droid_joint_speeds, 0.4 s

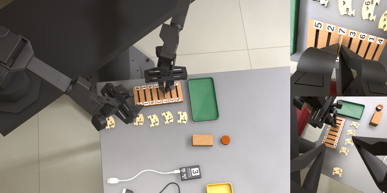R joints 25 10 108 48 47 85, 417 -176 168, 9 65 -75, 99 -3 10, 58. L joints 56 54 50 -5 61 -154, 416 -40 37, 20 -17 -96, -53 -84 4, 2. Camera 847 -496 1688, -26 22 -94, 63 78 1

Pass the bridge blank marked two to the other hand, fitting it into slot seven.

[0.00, 0.00, 0.00, 0.00, 0.00, 0.00, 0.13, 0.00, 0.03, -0.05, 0.00, 0.03, -0.01, 0.64]
